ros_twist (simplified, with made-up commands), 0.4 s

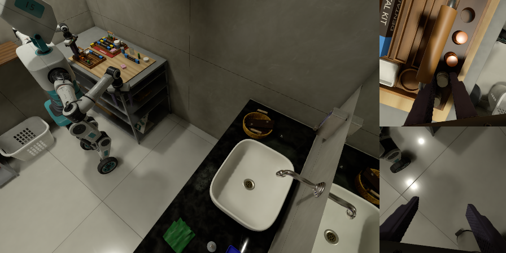R 278 -470 1033, 0 0 -100, 74 -67 0, 87. L 339 521 895, 0 0 -100, -76 -64 0, 26. Base. Camera -34 -1420 2007, 42 43 -80, 73 -68 1

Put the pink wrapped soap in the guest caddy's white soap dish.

right_twist: {linear: {x: 0.000, y: 0.000, z: 0.000}, angular: {x: 0.00, y: 0.00, z: 0.00}}
right_gripper: {position: 0.086}
left_twist: {linear: {x: 0.000, y: 0.000, z: 0.034}, angular: {x: 0.00, y: 0.00, z: 0.00}}
left_gripper: {position: 0.030}
cmd_vel: {linear: {x: 0.000, y: 0.000}, angular: {z: 0.000}}
